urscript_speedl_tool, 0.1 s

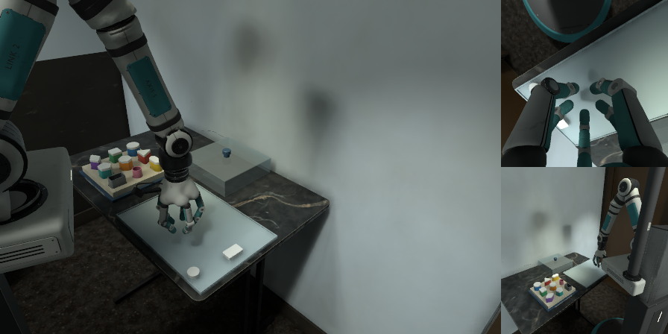R -163 615 721, 0 100 1, 60 -1 80, 39, tips 0 -27 147, 26 -8 146, 16 22 147, -16 23 146, -26 -8 146. Base. Camera 1455, 2 51 86, 100 -4 0

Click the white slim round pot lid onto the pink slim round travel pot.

speedl(in_tool([-0.189, -0.108, 0.019, 0.00, 0.00, 0.00]), a=5)
rq_move(191)
set_thumb([0.000, 0.000, 0.000])
set_index([0.000, 0.000, 0.000])
set_middle([0.000, 0.000, 0.000])
set_ring([0.000, 0.000, 0.000])
set_little([0.000, 0.000, 0.000])
set_base([0.000, 0.000, 0.00])
